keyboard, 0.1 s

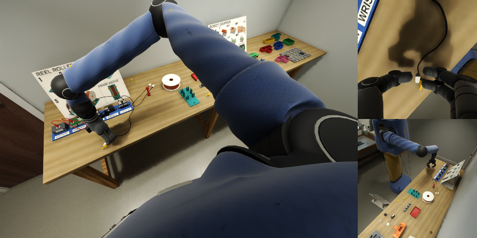R -408 682 346, -4 100 -6, 86 0 -51, 20, tips 0 -22 159, 15 20 160, -15 20 160. Base. Camera 1562, 0 82 57, 100 0 0

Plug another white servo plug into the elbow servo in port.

> d1 f8 x1
